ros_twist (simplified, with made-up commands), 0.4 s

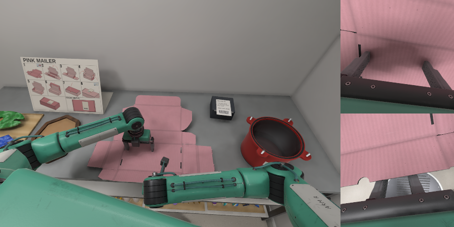R 319 116 817, 33 7 -94, 21 -98 0, 40. L 460 268 817, -7 -2 -100, 21 -98 0, 110. Base. Head 16 49. Camera 126 22 1520, 63 18 -75, 27 -96 0

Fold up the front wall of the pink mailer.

right_twist: {linear: {x: 0.051, y: 0.009, z: 0.087}, angular: {x: 0.00, y: 0.02, z: 0.01}}
right_gripper: {position: 0.040}
left_twist: {linear: {x: 0.000, y: 0.000, z: 0.000}, angular: {x: 0.00, y: 0.00, z: 0.00}}
left_gripper: {position: 0.110}
cmd_vel: {linear: {x: 0.000, y: 0.000}, angular: {z: 0.000}}
head: {pan: 0.00, tilt: 0.00}
